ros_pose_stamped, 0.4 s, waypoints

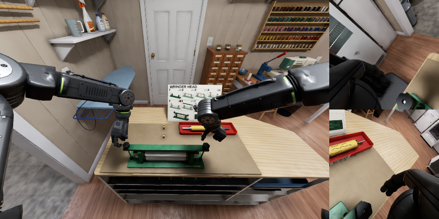R 447 -208 234, -3 15 -99, 20 -97 -15, 58, tips 12 5 105, 20 74 106, 6 76 105, -9 34 51, -18 33 46. L 448 201 233, 15 -4 -99, 95 -28 15, 57, tips 13 -5 104, 20 -74 106, 5 -74 106, -9 -34 52, -18 -34 46. Base. Camera 139 1 669, 76 1 -65, 1 -100 0
right_pose: {position: {x: 0.4472, y: -0.2080, z: 0.2336}, orientation: {x: -0.992, y: -0.102, z: 0.006, w: 0.075}}
right_gripper: {position: 0.0577}
right_thumb: {thumb_x: 0.0117, thumb_y: 0.0045, thumb_z: 0.1046}
right_index: {index_x: 0.0198, index_y: 0.0742, index_z: 0.1057}
right_middle: {middle_x: 0.0062, middle_y: 0.0756, middle_z: 0.1055}
right_ring: {ring_x: -0.0085, ring_y: 0.0341, ring_z: 0.0513}
right_little: {little_x: -0.0185, little_y: 0.0333, little_z: 0.0461}
left_pose: {position: {x: 0.4477, y: 0.2014, z: 0.2334}, orientation: {x: 0.798, y: 0.597, z: 0.046, w: 0.062}}
left_gripper: {position: 0.0569}
left_thumb: {thumb_x: 0.0135, thumb_y: -0.0048, thumb_z: 0.1045}
left_index: {index_x: 0.0204, index_y: -0.0745, index_z: 0.1056}
left_middle: {middle_x: 0.0047, middle_y: -0.0741, middle_z: 0.1057}
left_ring: {ring_x: -0.0087, ring_y: -0.0341, ring_z: 0.0523}
left_little: {little_x: -0.0185, little_y: -0.0337, little_z: 0.0457}
base: {forward: 0.0000, left: 0.0000, turn_left: 0.000}

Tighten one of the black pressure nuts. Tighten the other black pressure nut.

right_pose: {position: {x: 0.4483, y: -0.2086, z: 0.2495}, orientation: {x: -0.992, y: -0.102, z: 0.008, w: 0.075}}
right_thumb: {thumb_x: 0.0120, thumb_y: 0.0035, thumb_z: 0.1045}
right_index: {index_x: 0.0198, index_y: 0.0744, index_z: 0.1055}
right_middle: {middle_x: 0.0058, middle_y: 0.0749, middle_z: 0.1055}
right_ring: {ring_x: -0.0085, ring_y: 0.0340, ring_z: 0.0545}
right_little: {little_x: -0.0181, little_y: 0.0326, little_z: 0.0494}
left_pose: {position: {x: 0.4490, y: 0.2012, z: 0.2491}, orientation: {x: 0.798, y: 0.598, z: 0.045, w: 0.059}}
left_gripper: {position: 0.0574}
left_thumb: {thumb_x: 0.0132, thumb_y: -0.0040, thumb_z: 0.1044}
left_index: {index_x: 0.0203, index_y: -0.0747, index_z: 0.1055}
left_middle: {middle_x: 0.0047, middle_y: -0.0748, middle_z: 0.1056}
left_ring: {ring_x: -0.0088, ring_y: -0.0336, ring_z: 0.0551}
left_little: {little_x: -0.0175, little_y: -0.0329, little_z: 0.0491}
base: {forward: 0.0002, left: -0.0001, turn_left: 0.000}
